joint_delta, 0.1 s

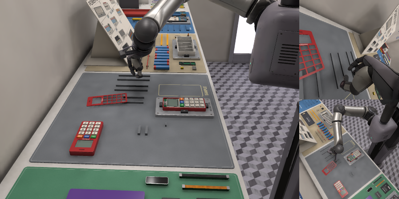R joints 112 13 63 97 85 88 -55, 489 2 54, -11 2 -99, 69 -72 -9, 9, tips 14 24 91, 15 54 92, 6 37 62, -8 34 55. Torso joints 727. Base. Camera 175 826 473, 27 -82 -50, -95 -30 -1

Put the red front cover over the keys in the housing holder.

R482488502455416367279501t500500500i500500500m500500500r500500500 B500500500
